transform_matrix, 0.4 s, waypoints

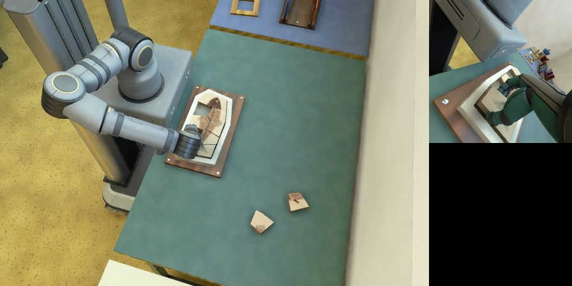R 261 -126 53, -1 0 -100, -18 98 0, 44, tips 13 12 104, 20 68 105, 5 70 105. Base. Camera 483 -627 1025, -13 47 -87, 96 27 0
matrix: -0.983 -0.181 -0.005 0.261 -0.181 0.983 0.002 -0.126 0.005 0.003 -1.000 0.053; gripper: 0.044; thumb: 0.013 0.012 0.104; index: 0.020 0.068 0.105; middle: 0.005 0.070 0.105
base: 0.000 0.000 0.000

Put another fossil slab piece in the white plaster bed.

matrix: -0.983 -0.181 0.003 0.263 -0.181 0.983 0.003 -0.126 -0.004 0.003 -1.000 0.043; gripper: 0.031; thumb: 0.014 0.031 0.101; index: 0.019 0.058 0.104; middle: 0.005 0.059 0.103
base: 0.001 0.000 0.000
